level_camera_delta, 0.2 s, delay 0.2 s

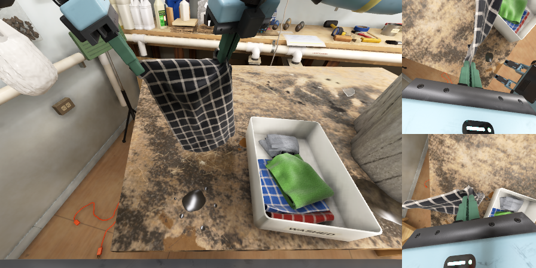R 53 133 371, -17 91 37, 91 0 41, 2. L -132 134 313, 35 93 13, 35 0 -94, 2. Base. Head 0 47. Camera 481, 0 73 68, 100 0 0

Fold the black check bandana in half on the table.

R507487481499500500498 L507487482500500500498 E500501
